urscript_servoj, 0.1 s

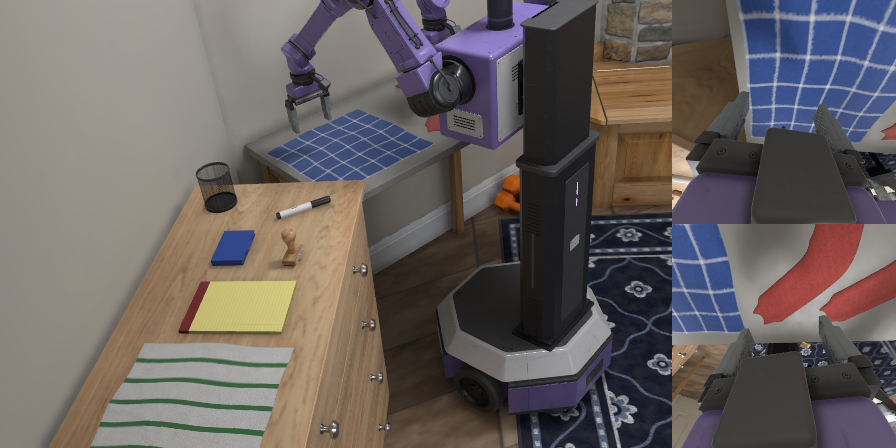R joints 154 30 49 132 -26 -72 89, 347 -92 232, 0 0 -100, 0 -100 0, 94. L joints 155 5 -2 106 10 -57 0, 503 281 191, -2 0 -100, -24 -97 0, 94. Torso joints 633. Base. Camera -897 1431 1093, 63 -53 -57, -71 -69 -14
servoj([2.6937, 0.5149, 0.8597, 2.2957, -0.4525, -1.2516, 1.5619]) # right
rq_move(0) # right
servoj([2.7041, 0.0880, -0.0400, 1.8566, 0.1771, -0.9878, 0.0061]) # left
rq_move(0) # left
set_torso([0.633])
set_base([0.000, 0.000, 0.0000])

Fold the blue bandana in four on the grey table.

servoj([2.6926, 0.5126, 0.8605, 2.2944, -0.4519, -1.2517, 1.5625]) # right
servoj([2.5369, 0.1519, 0.0690, 1.6223, 0.1018, -1.1001, -0.3166]) # left
set_base([0.000, 0.000, 0.0001])
